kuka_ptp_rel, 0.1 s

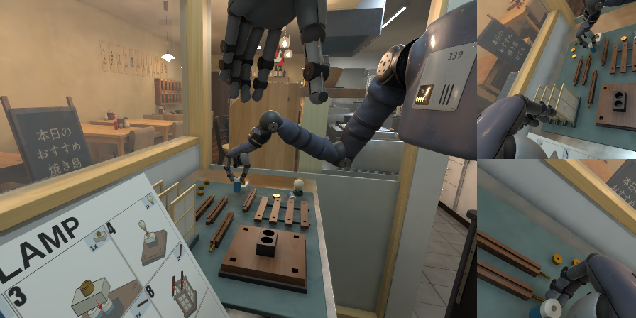R joints 12 29 -12 113 11 -86 36, 522 -298 108, 0 0 -100, 95 -31 0, 17, tips 15 30 124, 24 62 125, 5 62 125, -10 43 56, -22 41 51. L joints 62 59 -31 116 98 -90 -9, 451 230 386, 0 0 -100, -50 87 0, 96, tips 15 12 123, 21 -106 124, 4 -106 125, -13 -107 122, -28 -104 102. Torso joints 765. Base. Camera 482 520 380, 4 -97 -24, -100 -5 2

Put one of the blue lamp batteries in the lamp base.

R: PTP_REL {A1 0.18, A2 -0.71, A3 -2.12, A4 1.71, A5 0.28, A6 -0.21, A7 -1.36}
R: GRIP(2.2)
